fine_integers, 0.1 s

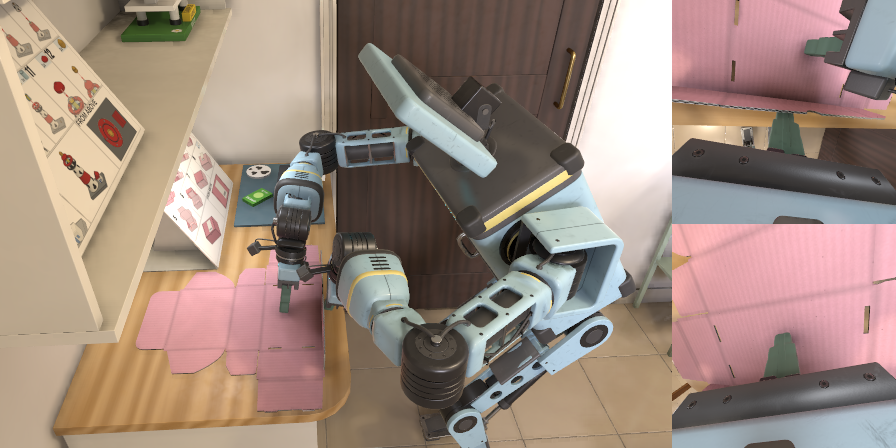R 548 -20 16, 19 24 -95, -12 -96 -27, 0. L 454 47 68, 18 -30 -94, -22 -94 26, 0. Base. Camera 631 909 915, -18 -79 -58, -98 22 0
54791,-1961,1617,-28646,2068,-2559,0,45419,4704,6761,28227,-2863,3051,0,0,0,0

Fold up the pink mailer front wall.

54342,-1856,441,-28748,2029,-2286,29,47874,5928,6492,27427,-2598,1456,29,-14,11,-2
